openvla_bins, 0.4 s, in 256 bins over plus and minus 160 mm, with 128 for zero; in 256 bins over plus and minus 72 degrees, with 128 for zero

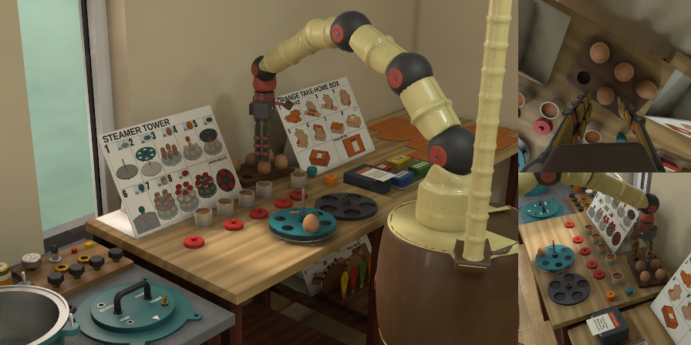R 17 -66 2499, 0 94 35, 24 -34 91, 55. Base. Camera 928, 0 -93 -36

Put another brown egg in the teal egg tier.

128 154 138 128 128 128 106 128 128 128
